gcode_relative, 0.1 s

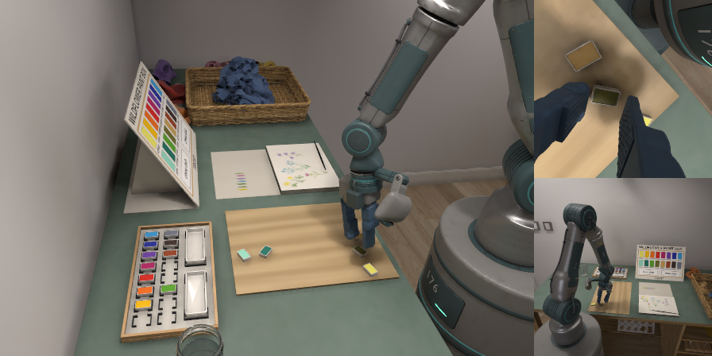R 316 -90 52, -11 22 -97, -45 86 24, 34. Base. Camera 680 553 671, -16 -82 -55, -98 17 4

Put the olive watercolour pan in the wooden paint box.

G91 G1 X-0.3 Y1.2 Z-3.9
